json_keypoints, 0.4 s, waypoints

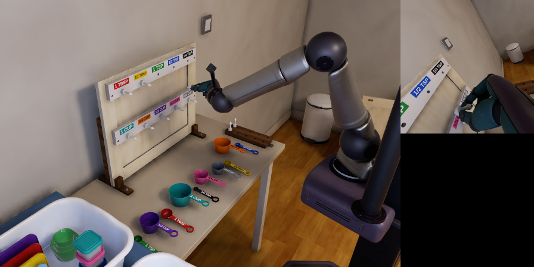R 638 147 362, 94 12 -32, 13 -99 1, 0, tips 15 37 124, 17 55 126, 7 44 67, -10 41 60, -22 41 54. Base. Camera -231 987 904, 60 -60 -52, -70 -71 1
{"arm": {"points": [525.3, 132.0, 400.4, 636.9, 156.5, 362.3, 639.5, 136.7, 362.4], "thumb": [15.1, 37.1, 124.4], "index": [16.7, 54.6, 125.8], "middle": [6.7, 43.8, 67.3], "ring": [-9.8, 41.3, 60.0], "little": [-21.7, 40.5, 54.4]}, "base": [0.0, 0.0, 0.000]}

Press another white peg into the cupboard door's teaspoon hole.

{"arm": {"points": [553.0, 181.4, 394.4, 670.4, 208.1, 392.8, 673.2, 188.3, 392.8], "thumb": [15.8, 42.7, 122.9], "index": [16.7, 50.0, 124.0], "middle": [6.7, 43.7, 66.9], "ring": [-10.0, 40.8, 59.1], "little": [-20.7, 40.6, 54.4]}, "base": [0.2, 0.1, 0.000]}
